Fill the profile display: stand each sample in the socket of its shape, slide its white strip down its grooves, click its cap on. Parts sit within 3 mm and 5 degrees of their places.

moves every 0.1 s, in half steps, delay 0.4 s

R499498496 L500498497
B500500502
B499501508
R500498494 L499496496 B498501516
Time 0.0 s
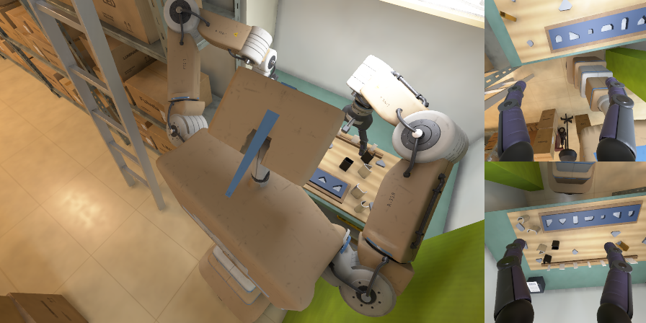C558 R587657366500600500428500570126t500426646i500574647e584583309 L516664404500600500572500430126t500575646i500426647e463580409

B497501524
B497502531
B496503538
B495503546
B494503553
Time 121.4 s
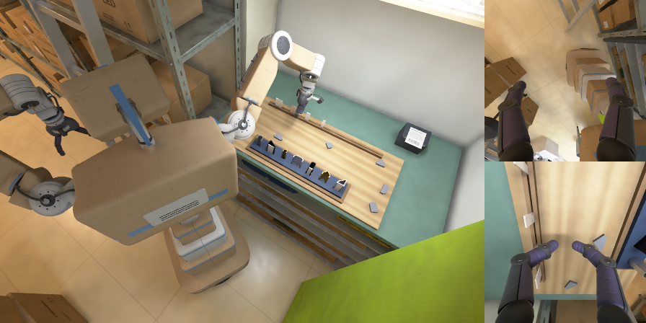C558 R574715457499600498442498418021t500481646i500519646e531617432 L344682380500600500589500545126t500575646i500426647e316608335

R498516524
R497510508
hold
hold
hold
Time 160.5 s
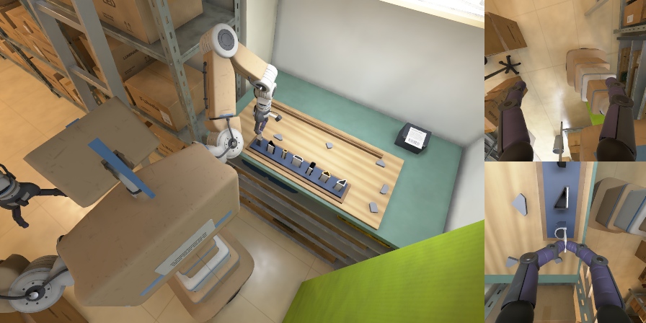C558 R522708419498600497442496418000t500493645i500507646e484599411 L340682315500600500572500570126t500575646i500426647e326608264

R502516496t500498500i500502500
R500508497t500496500i500504500
Rt500494500i500506500
R500498497t500494500i500506500
Ri500504500
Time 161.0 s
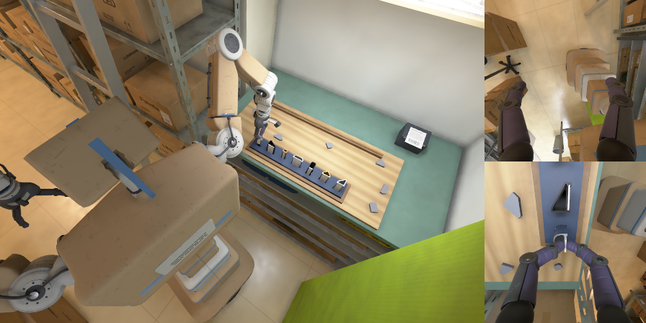C558 R523717418498600497442497418000t500492646i500508647e488605416 L340682316500600500572500570126t500575646i500426647e326608264

hold
hold
hold
R500482503t500488500i500512500e496486490
R499470517500498500500t500477500i500523500
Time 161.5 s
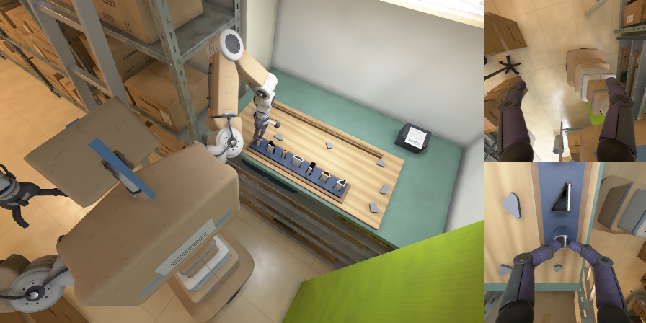C558 R523718418498600498442497418013t500485646i500514646e488606417 L340682316500600500572500570126t500575646i500426647e326608264

R499476545500484500500t500480500
R498492574500470500500
R499512589501458499500
R499526592503450500500
R499532592503444500500
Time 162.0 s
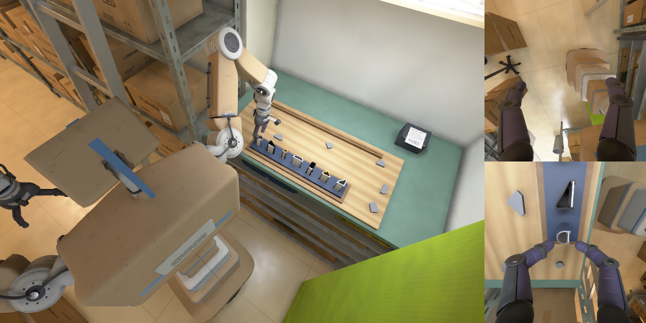C558 R523714421498600498444497417043t500469646i500529647e487603415 L340682315500600500572500570126t500575646i500426647e326608264

R499534592504440499500
R497534590506438500500
R497532588504440502500
R497532588503444500500
R499532586506448500500
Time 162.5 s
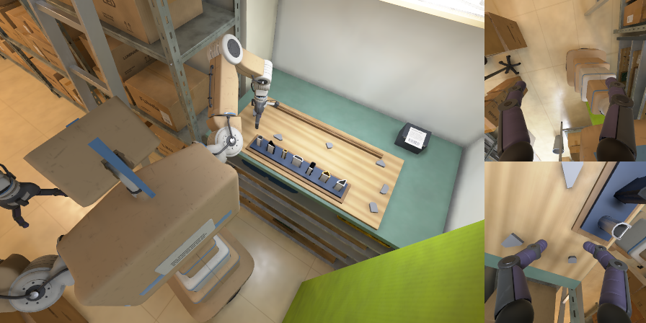C558 R522721449500600497491497400058t500462646i500538647e488615422 L340682316500600500572500570126t500575646i500426647e326608264

R499528575506458500500
R499522564504468502500
R500514544504480502500
R502508528503488500500
R500502514
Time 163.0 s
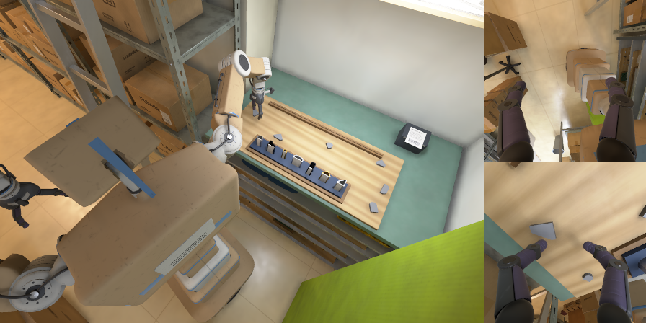C558 R521731472500600498539498408058t500462646i500538647e497633427 L340682316500600500572500570126t500575646i500426647e326608264

R500498503
R500498497503500500500
hold
hold
hold
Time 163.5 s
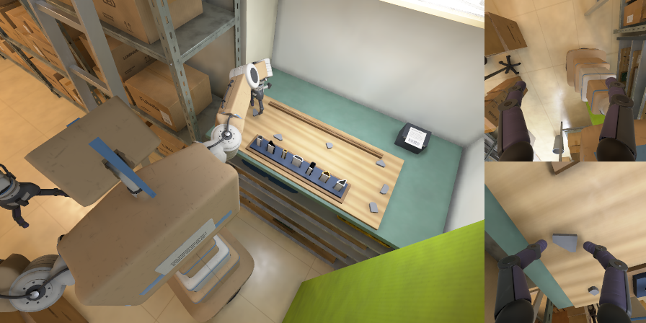C558 R521734480500600499549499413058t500462646i500538647e504642427 L340682316500600500572500570126t500575646i500426647e326608264

hold
R500494494
hold
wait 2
R499504496
R499512496
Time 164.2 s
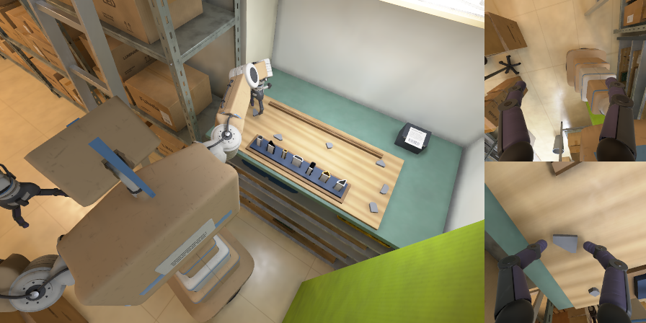C558 R521734480500600500549500413058t500462646i500538647e503642427 L340682316500600500572500570126t500575646i500426647e326608264

R497516497
R499516496t500506500i500494500
R499510496t500501500i500498500
R499504496t500506499i500490498
Rt500505500i500495500
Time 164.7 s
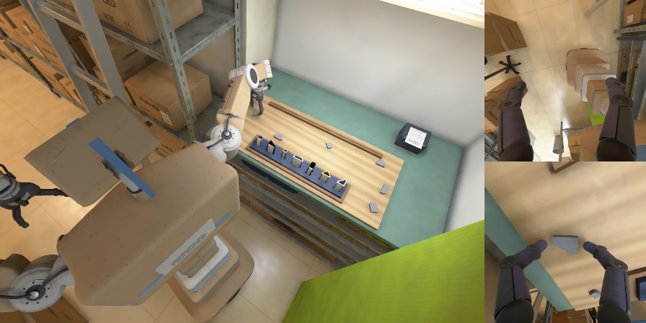C558 R521736480500600500549500413058t500462646i500538647e504644428 L340682316500600500572500570126t500575646i500426647e326608264

hold
Rt500504501i500496501
Rt500501500i500499500
Rt500507498i500490498
R500498497t500512496i500481495
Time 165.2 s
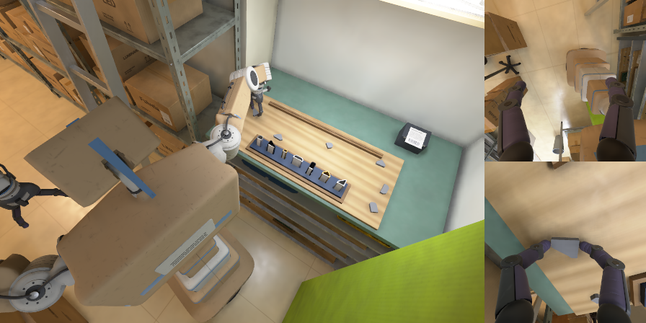C558 R521738480500600500549500413045t500469646i500531646e504646428 L340682315500600500572500570126t500575646i500426647e326608264

Rt500515496i500476493
R499494496
R499478493t500514496i500477493
R502460487500502500500i500478494
R505440468500516500500t500514496i500479494
R509430448500534500500i500480494
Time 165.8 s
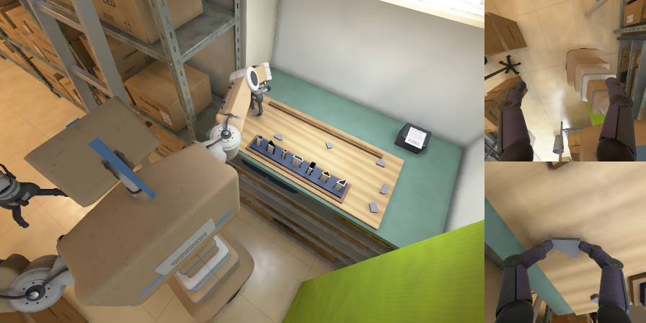C558 R521738480500600500549500413039t500472645i500528646e504645428 L340682316500600500572500570126t500575646i500426647e326608264

R512438437500552500500t500513497i500481495
R513454433497564500500e482426481
R515468434497568500500t500512497i500482495e489438480
R513476438497568500500
R512480440497568500500t500511497i500483495
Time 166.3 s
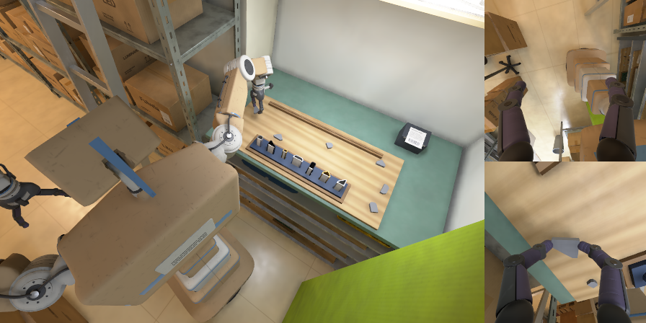C558 R522726473500600501533501406039t500472645i500528646e496628426 L340682315500600500572500570126t500575646i500426647e326608264

R512484440497568500500
R512486442499570499500
R512488445499568499500i500484496
R512488445500568500500
R512490445499568501500
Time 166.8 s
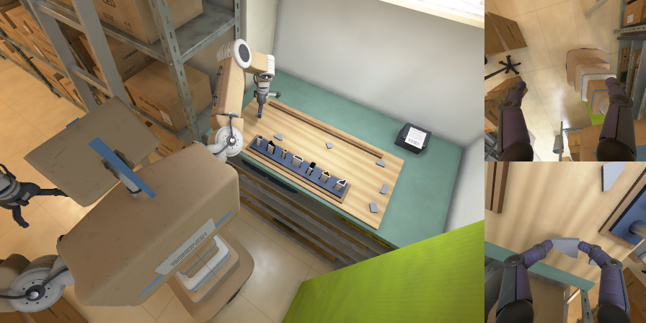C558 R526719458500600500477500403039t500472646i500528646e495615422 L340682316500600500572500570126t500575646i500426647e326608264

R512490445499568501500
R512490445500568500500
R510490444499568499500
R510490444497568500500e516478479
R513492441499568501500t500510498
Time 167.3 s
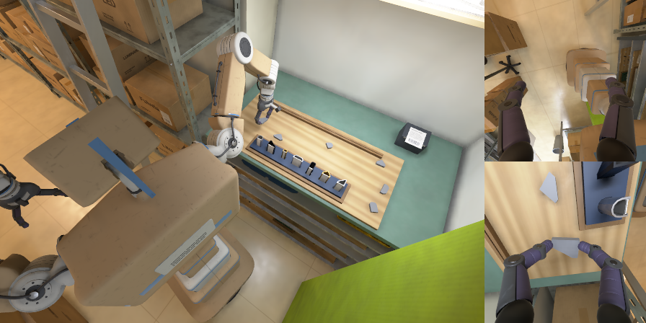C558 R529717442500600500418500442039t500472646i500528646e497606416 L340682316500600500572500570126t500575646i500426647e326608264

R513492438500566500500
R515490434500566500500
R513490433499566501500e502492493
R513492435499558501500e500498497
R513494441499548499500i500486496
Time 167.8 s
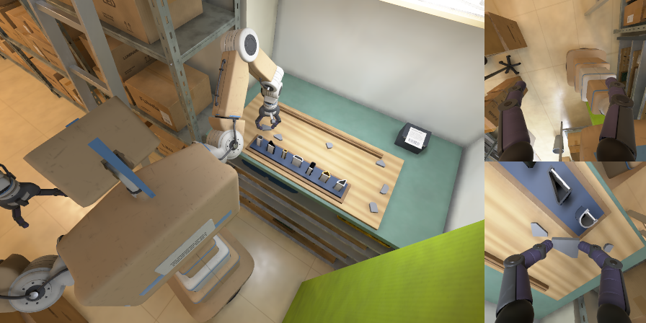C558 R533715427500600500400500503040t500472646i500528646e501599410 L340682316500600500572500570126t500575646i500426647e326608264

R511504454500534500500e507508504
R507512472500518500500t500510497e504520519
R502510484e498516516
hold
hold
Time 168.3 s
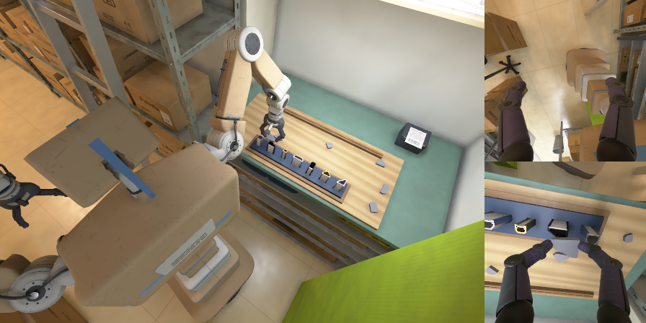C558 R536714411500600500416500554040t500472646i500528646e503599409 L340682316500600500572500570126t500575646i500426647e326608264

hold
R503498497i500484496
R504504499
R501506499
R501508499
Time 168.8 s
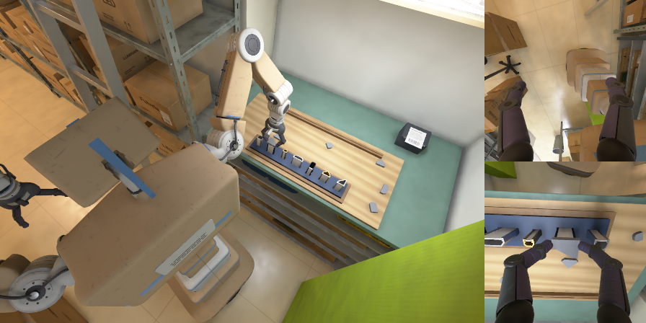C558 R537716408500600500418500558040t500472646i500528646e503601410 L340682316500600500572500570126t500575646i500426647e326608264

R501508499t500517495i500475492
R500508497t500526490i500463484
R500508497t500527490i500462483
R500508497t500528489i500461482
R500508497
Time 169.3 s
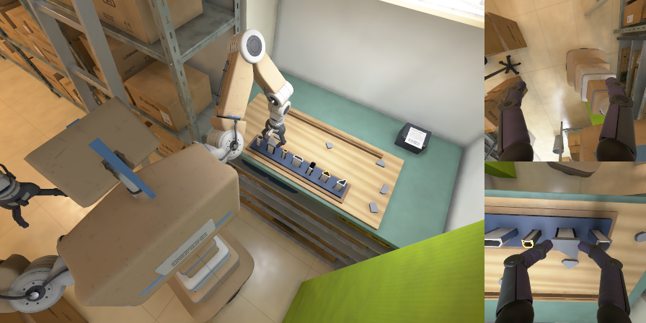C558 R537718409500600500418500558040t500472646i500528646e504602411 L340682316500600500572500570126t500575646i500426647e326608264

R500508497
R500510497
R500512497
R500514497
hold
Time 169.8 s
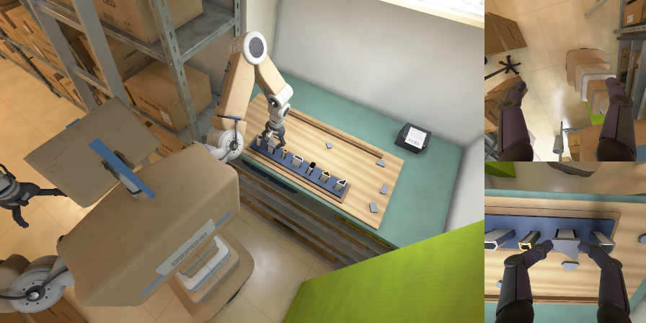C558 R537720409500600500418500558038t500473645i500528646e506604412 L340682315500600500572500570126t500575646i500426647e326608264

hold
R500506497t500520493i500470489
R500500497t500507498i500489498
Rt500499500i500501500
R500502497t500497500i500503500
R500498497t500495500i500504500
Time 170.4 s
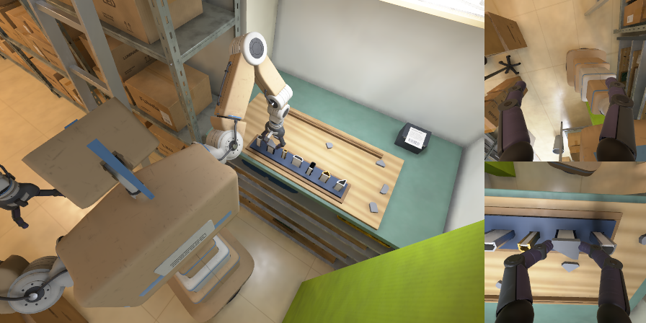C558 R537721409501600500418500558038t500473645i500528645e506605413 L339682315500600500572500570126t500575646i500426647e326608264

R500492497t500492501i500506501
R500476497
R499458499t500504501i500496501
R487438510t500505500i500495500
R470432523500498500500t500505500
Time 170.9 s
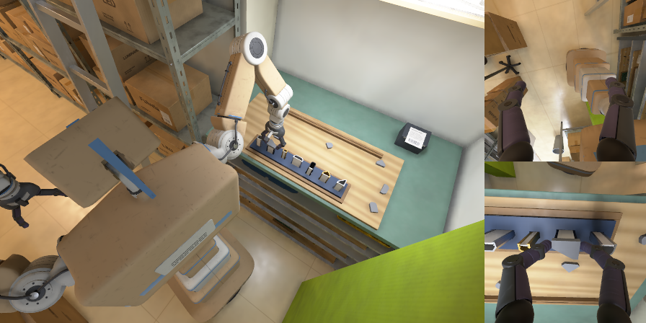C558 R537721409500600500418500558045t500470645i500531646e506605413 L340682316500600500572500570126t500575646i500426647e326608264

R446460539499490501500t500505500i500495500
R429496556499482501500t500501500i500498500e442496502
R424520563500476500500t500507498i500489497
R424530563501472501500t500502500i500497500
R426534559501470501500t500507498i500491498
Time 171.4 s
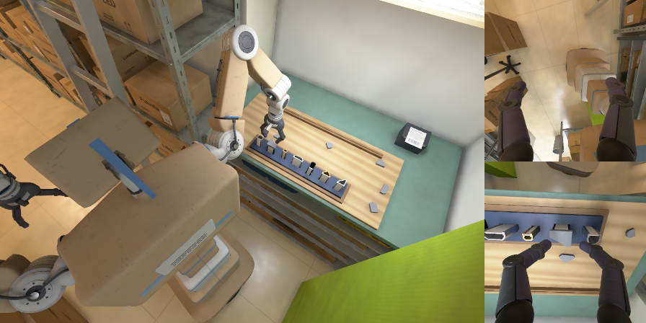C558 R532708412501600500417500556044t500470646i500530647e493596408 L340682315500600500572500570126t500575646i500426647e326608264

R427536557501470501500t500499501i500501501
R430542554501472501500i500502501
R436550549501474501500
R449554539501480501500
R465552527501488501500
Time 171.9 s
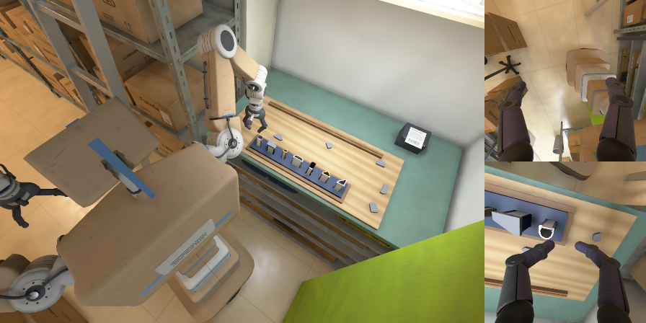C558 R512716430501600499406501535028t500477645i500522645e479603414 L340682316500600500572500570126t500575646i500426647e326608264

R481542515i500501500
R491532505
R499514499
hold
hold
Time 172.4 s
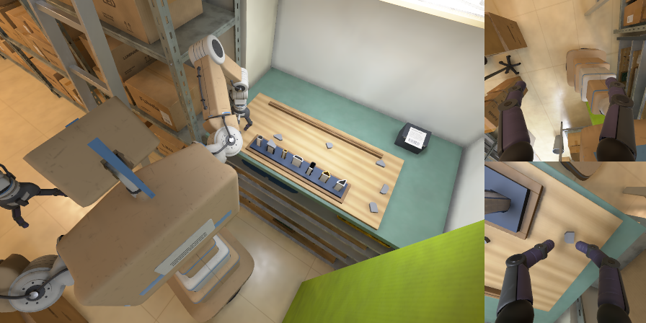C558 R499729440500600499402501517034t500474646i500525647e474613419 L339682316500600500572500570126t500575646i500426647e326608264

hold
hold
hold
R500498500
R501498501
